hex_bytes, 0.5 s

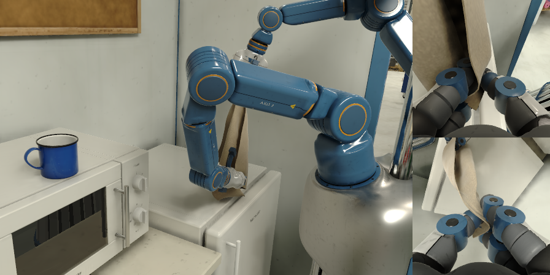R 117 202 1164, -32 94 9, -95 -32 4, 0, tips 0 -6 116, 17 8 119, -20 3 117. L 119 481 1083, 46 38 81, 87 1 -50, 0, tips 0 5 115, 17 -8 120, -18 -7 119. Camera 1426, 1 31 95, 100 -5 0

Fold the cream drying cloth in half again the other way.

5F26A37D48A17EA986FFF80080080080080080080080080091E77F6777D14DB840FF4800800800800800800800800800
